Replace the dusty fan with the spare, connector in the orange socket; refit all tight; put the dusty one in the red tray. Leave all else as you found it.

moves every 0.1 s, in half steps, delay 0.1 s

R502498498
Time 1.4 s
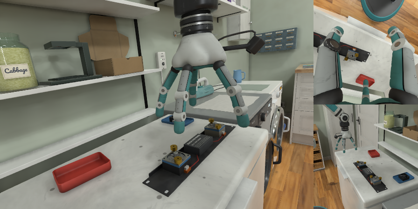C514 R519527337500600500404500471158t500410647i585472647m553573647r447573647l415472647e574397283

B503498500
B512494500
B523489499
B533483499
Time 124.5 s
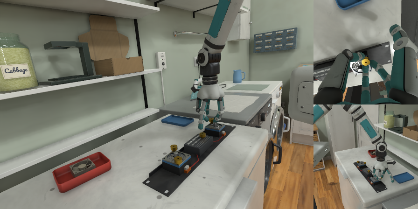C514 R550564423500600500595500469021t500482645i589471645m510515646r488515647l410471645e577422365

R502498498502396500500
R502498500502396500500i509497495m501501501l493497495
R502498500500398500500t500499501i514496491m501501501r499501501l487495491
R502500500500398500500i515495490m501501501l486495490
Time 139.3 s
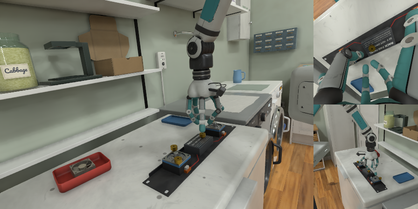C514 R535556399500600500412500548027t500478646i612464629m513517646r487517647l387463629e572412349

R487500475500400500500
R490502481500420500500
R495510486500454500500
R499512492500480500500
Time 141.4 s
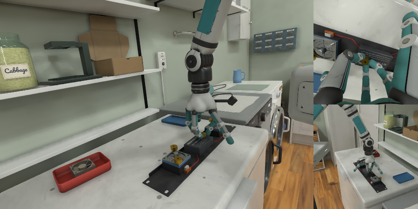C514 R533566393500600500402500480016t500483645i608465633m509512645r491513646l393465634e566416351

R504464500500498502500t500512493i494502504m494492495r505490494l506502505
R508452501500494502500t500509495i494502504m495495497r504492496l506502504
R515458507500476500500i493502504l503501502
R524476516500444500500i493502504
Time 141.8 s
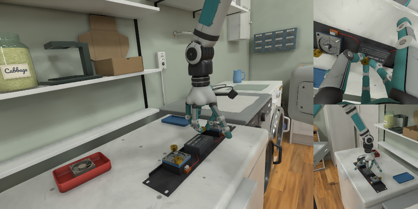C514 R533559393499600500402499478016t500483645i601468639m509512645r491513646l400468640e570412348

R530490521500422500500t500510495i493502504m495493496r505490495l502500501
R532496521500416500500t500512494i494502503m494492495r506489494
R532498519502416500500t500513493i494502503m493490494r506488493
R534498519502416500500t500514492r507488492l502501501
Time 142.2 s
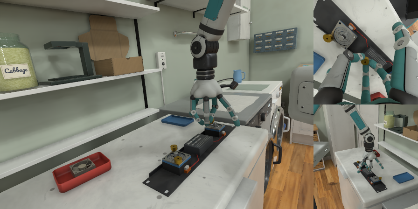C514 R539556398499600500427499432016t500483646i593470643m509512646r491513646l403468641e574410348

R534498519500416498500l502501501
R534498519500416498500l503501501
R532500519502418500500
R532504519502418502500l503501502
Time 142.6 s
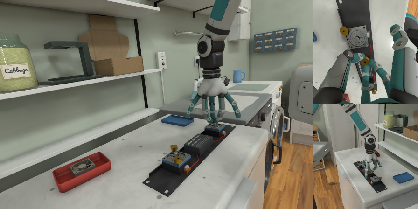C514 R547556403500600500490500400015t500483646i589471645m509512646r491513646l406469643e577411351

R528510513500438500500l504502502
R517518506500472500500
R506516501r506488492l502501501
Rt500512493m495493495r504489494l501500500
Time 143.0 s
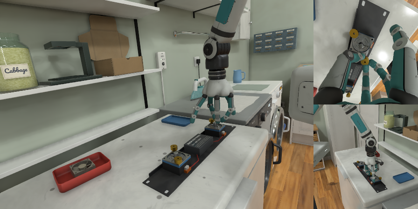C514 R551558405500600500526500403015t500483646i589471645m509512646r491513646l410471645e578412354

Rt500510494m496495496r503491495l501500500
hold
Rm496495497
R504500500500498500500t500510495
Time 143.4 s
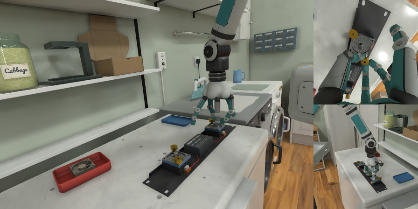C514 R551559405500600500526500403016t500483646i589471645m509512645r490513646l411471645e578413354

R506502499
R506506499
R506512497
R504514498
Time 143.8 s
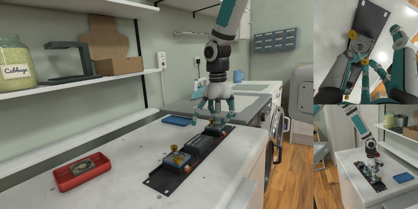C514 R551560405500600500527500404016t500483646i589471645m508513646r490513646l411471645e578413355

R502514500
R502510500
hold
Rt500510494m497493496r506491494
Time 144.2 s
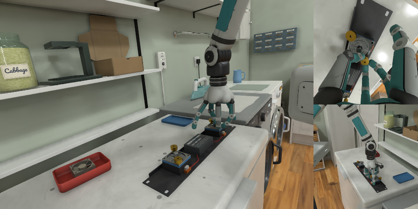C514 R552564405500600500527500404016t500483646i589471645m508513646r490513646l411471645e577415357

Rm497494497r505491495
hold
R504500498500524500500t500510495
R504500498500566500500
R502500500500594500500t500510494m497494496r505490494
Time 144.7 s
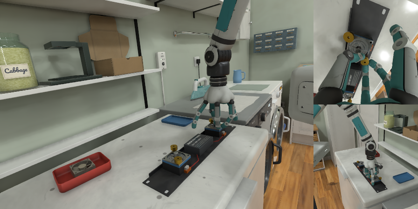C514 R552564405500600500512500401016t500483645i589471645m508512646r490513646l411471645e577415357

R502500500500602500500t500512493m496493495r506489493
R504500500500604500500t500514492m494491494r507487492
R504498500500606500500
R504498500500606500500
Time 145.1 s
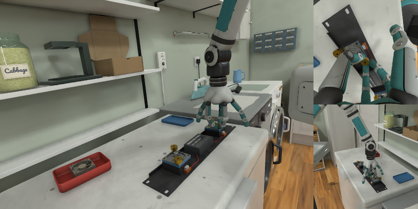C514 R551564405500600500439500421016t500484645i589471645m509512645r491514646l411471645e577415357

R504500500500604500500t500512493
R504498500500604500500
R504498500500604500500
R506500499500604500500
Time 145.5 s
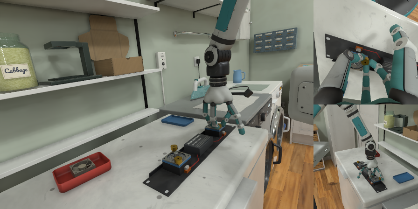C514 R551564405500600500401500488016t500485645i589471645m509512646r491514646l411471645e577415357

R506498499500604500500m493491494r505485492
R506498499500604500500
R504498500500604500500
R504498500500604500500
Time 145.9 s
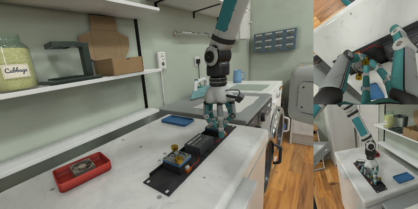C514 R551564405500600500422500562016t500484645i589471645m510512646r492514646l411471645e577415357

R504498500500606500500
R504498500498606500500
R506498497498604500500m491492494r504485492
R506498497500604500500
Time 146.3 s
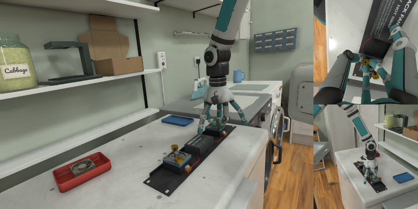C514 R551564406500600500490500600016t500484645i589471645m510512646r492514646l411471645e577415357

R504498498500604500500
R504498498500604500500
R504498498500604500500
R504498496500604500500
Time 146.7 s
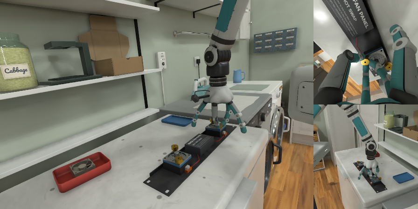C514 R552564406500600500564500577015t500484645i589471645m509512646r491513646l411471645e577415357

R504498496500604500500
R504498496500604500500
R502498496500606500500
R502498496500606500500
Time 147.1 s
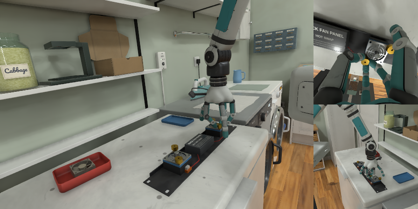C514 R552564406500600500600500508015t500484645i589471645m509512646r491513646l411471645e577415357

R502498496500604500500t500509495m495495496r503490495
R502498496500604502500t500502499m499499499r501498499
R500498496500584502500t500499500m500501500r499500500
R500498498500508500500m500501500r499500500
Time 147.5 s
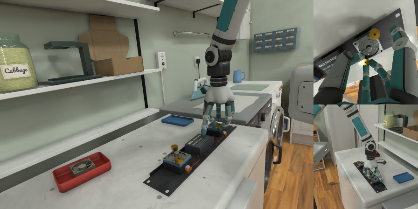C514 R552564405500600500577500436017t500483646i589471645m510513646r491514646l411471645e577415357

R500500498500432500500t500499500r498500500
R502500498500402500500m500500499r499500500
R502498500500396500500t500498499m501501499r498502499
R502498500500396500500m502500499r499502500
